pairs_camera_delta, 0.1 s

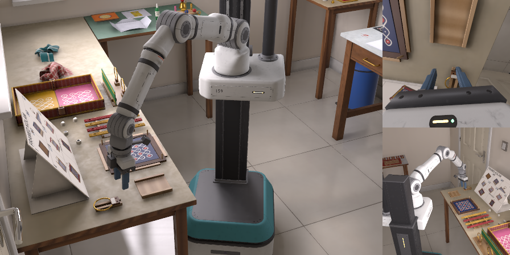R -236 179 1593, -8 83 55, 55 50 -67, 48. Base. Camera 1037, -2 -86 -52

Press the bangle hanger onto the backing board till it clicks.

position x=-14 y=+17 z=-27 rotation rx=-1.9 ry=+10.0 rz=+1.2 | base forward=+0 left=+0 turn_left=+0.0
